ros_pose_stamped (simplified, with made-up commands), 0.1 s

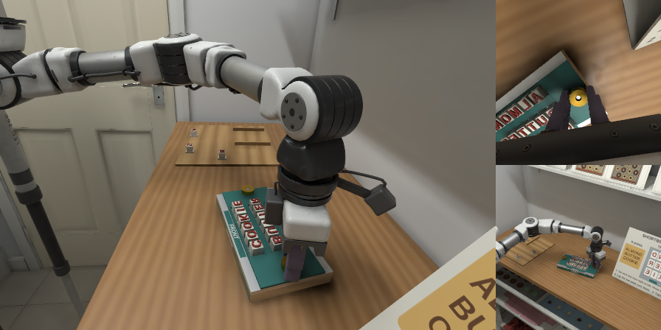R 715 -410 43, 1 0 -100, -35 -94 0, 25. Base. Camera 571 -639 329, 26 85 -45, 96 -26 5
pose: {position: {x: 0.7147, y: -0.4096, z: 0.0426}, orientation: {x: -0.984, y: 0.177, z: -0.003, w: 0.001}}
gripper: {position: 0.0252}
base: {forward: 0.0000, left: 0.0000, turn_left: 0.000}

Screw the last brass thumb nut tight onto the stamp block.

pose: {position: {x: 0.7142, y: -0.4088, z: 0.0426}, orientation: {x: -0.903, y: 0.430, z: 0.000, w: 0.003}}
gripper: {position: 0.0173}
